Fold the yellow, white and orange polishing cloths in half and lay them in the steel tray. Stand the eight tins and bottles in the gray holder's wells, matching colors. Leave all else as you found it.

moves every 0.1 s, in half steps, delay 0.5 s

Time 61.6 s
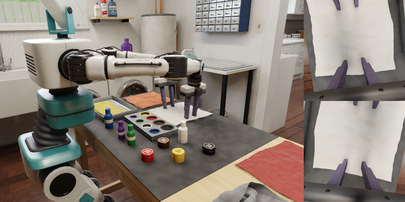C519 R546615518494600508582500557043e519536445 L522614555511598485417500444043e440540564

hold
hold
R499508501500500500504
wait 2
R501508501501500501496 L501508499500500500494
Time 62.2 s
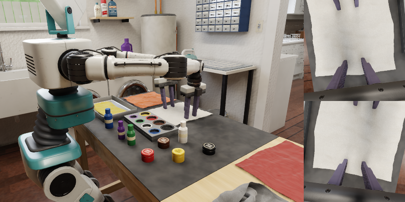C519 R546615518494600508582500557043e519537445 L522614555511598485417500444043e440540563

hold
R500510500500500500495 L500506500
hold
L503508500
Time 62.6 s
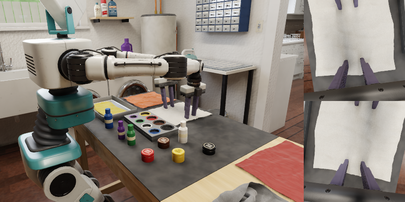C519 R546615518495600508582500557037e519537445 L522614555511598485417500444038e440540563

R501508501
R501508501500500500494 L501508499500500500496
R501510501
L500510500500500500496
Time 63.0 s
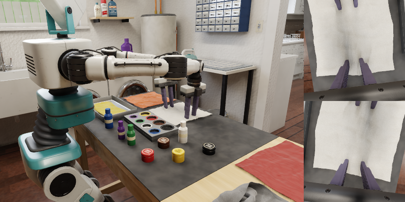C519 R546615518494600508582500557033e519537445 L522614555511598485417500444032e440540564

hold
L503508500
hold
R500510500501500501494 L503510500499500499493
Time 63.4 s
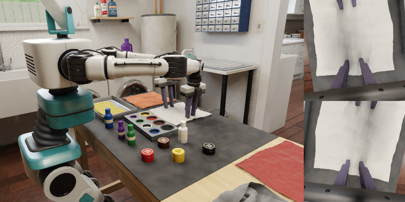C519 R546615518495600508582500557027e519537445 L522614555511598485418500443032e440540563

hold
L501510501500500500500
hold
hold
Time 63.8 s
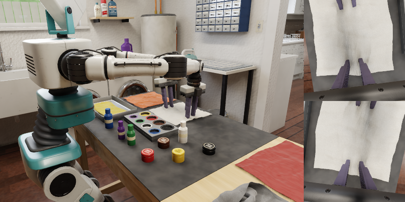C519 R546615518495600508582500557028e519537445 L522614555510598485418500443028e440540563

hold
R501510501500500500495 L501510501500500500495
hold
hold
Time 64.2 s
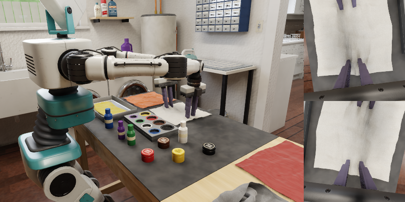C519 R546615518494599508582500557023e519537445 L522614555511598485418500443022e440540564

hold
R501502501 L501502501
hold
hold
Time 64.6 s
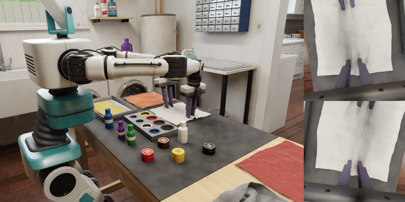C519 R546615518494599508582500557018e519537445 L522614555511598485418500443022e440540564

hold
hold
hold
R501506501 L503506500
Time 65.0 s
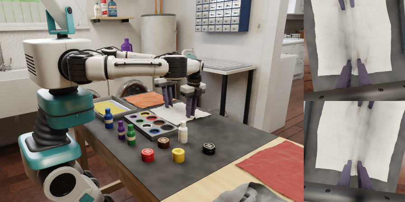C519 R546615518494600508582500557017e519537445 L522614555511598485417500444017e440540564

hold
R501508501 L503508500
R501510501500500500493 L503508500500500500493
L503510500
R501510501500500500492
hold
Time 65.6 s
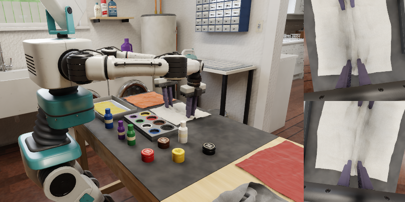C519 R546615518494599508582500557017e519537445 L522614555511598485418500443017e440540564

R500510500500500500503
hold
R501510501500500500495 L501510499500500500494
R501510501500500500495 L501510499500500500494
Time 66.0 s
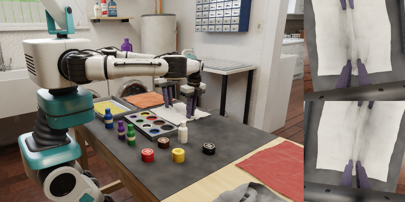C519 R546615518495599508583500556010e519537445 L522614555511598485418500443017e440540563

R501510501499500501495 L501510501
hold
hold
L501508501
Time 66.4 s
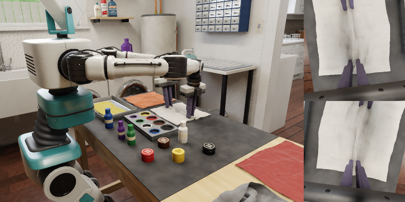C519 R546615518495600508583500556010e519537445 L522614555511598485418500443003e440540563

hold
L501510501
hold
hold
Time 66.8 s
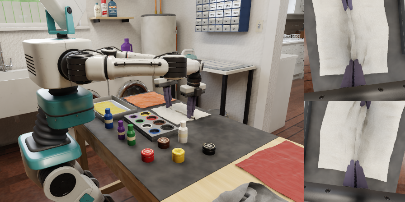C519 R545615518494600508583500556002e519537446 L522614555511598485418500443002e440540563

hold
hold
L501508501
hold
L501510501
R503508500
hold
R503510500
L501508501
hold
L501510501
hold
hold
hold
hold
L501508501
hold
L501510501
R503508500
hold
R503510500
L501508501
hold
L501510501
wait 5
L501508501
hold
L501510501
hold
R503508500
hold
R503510500
L501508501
hold
hold
L501510501
hold
hold
hold
hold
R503500500 L501500501
R503488500 L500488503
R501470499503498500500 L500470503
R500456497 L497456500
R500452497 L497454500
R500454497 L497456503
R500452497 L497454503499500501500
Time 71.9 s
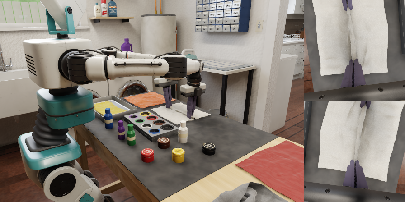C519 R546614518494600508583501556002e519536445 L522613555511598485418500443002e440539564

R499452496 L497452500
R500452497 L497452500
R497454497 L496454501
R496454499 L494454500
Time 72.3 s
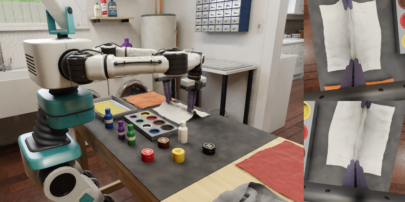C519 R546605518494599509582500557002e519533443 L522605555511598485418501443002e439535566

R496456496 L493456499
R493460496 L490458499
R490464496499500501500 L489462500500500503500
R486464500497500503500 L482466502
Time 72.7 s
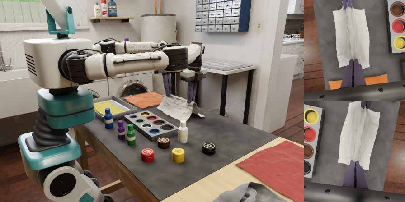C519 R545594518494599509582500557002e519529443 L521594555511598484418500443002e439530567

R479466502 L475468503500502503500
R470468505497500503500 L468468508499500504500
R465470505 L462470508500500506500
R461472506497500503500 L458472509500500506500
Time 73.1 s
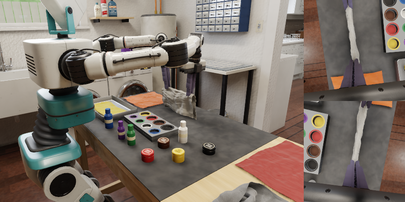C519 R543583517494599509582500557002e518524442 L519583555510598484418499443002e437523568

R459474508497500503500 L454474511499500504500
R463482509 L459480511
R473488505497500503500 L470488508500500503500
R486494500 L483496503
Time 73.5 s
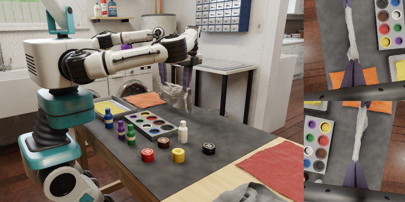C519 R538577518492599508582502557002e518521443 L514577555508598483418498443002e434520573

L494500503500500503500
hold
hold
hold
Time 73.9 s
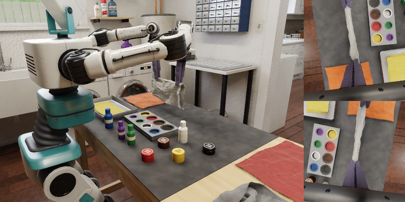C519 R530572520490599507582504557002e517519444 L505572557507598483418496443002e428516581

hold
hold
hold
hold
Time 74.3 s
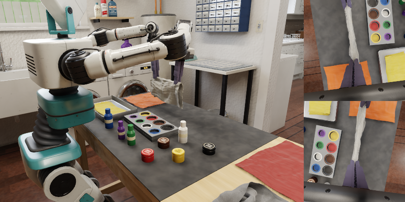C519 R529571520489599506582505557002e517518444 L504571557506598483418495443002e427516582

hold
hold
hold
hold
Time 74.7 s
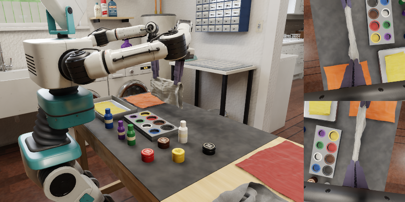C519 R529571520489599506582505557002e517518444 L504571557506598483418495443002e427516582

hold
hold
R489500506 L486498506500500503500
R475496512497500500500e496486510 L471496513
